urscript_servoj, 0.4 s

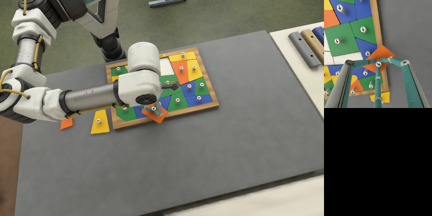R joints 103 29 -81 89 -87 101 -58, 566 -49 73, 1 0 -100, 47 -88 1, 10, tips 0 -10 198, 11 6 199, -9 5 199. Torso joints 232. Base. Camera 807 -151 700, -33 19 -92, 58 82 -4
servoj([1.7951, 0.5148, -1.4167, 1.5552, -1.5269, 1.7598, -1.0156])
rq_move(241)
set_thumb([0.000, -0.010, 0.198])
set_index([0.011, 0.006, 0.199])
set_middle([-0.009, 0.005, 0.199])
set_torso([0.232])
set_base([0.000, 0.000, 0.0000])

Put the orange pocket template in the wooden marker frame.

servoj([1.7975, 0.4136, -1.4060, 1.8075, -1.4590, 1.7510, -0.1833])
rq_move(255)
set_thumb([0.000, -0.006, 0.197])
set_index([0.004, 0.002, 0.196])
set_middle([-0.003, 0.002, 0.197])
set_base([0.000, 0.000, -0.0003])
